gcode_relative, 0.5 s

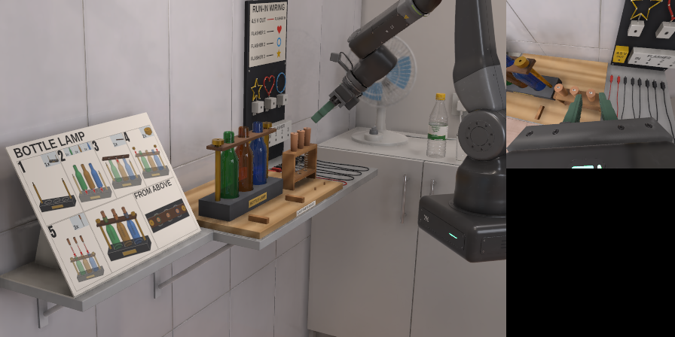R 342 -401 202, 61 -35 -71, -49 -87 0, 31. Camera 1042 1489 586, -26 -93 -26, -97 26 2

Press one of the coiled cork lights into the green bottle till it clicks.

G91 G1 X-1.2 Y-0.3 Z-16.3 A-0.1 B-0.6 C-0.5 S31.3
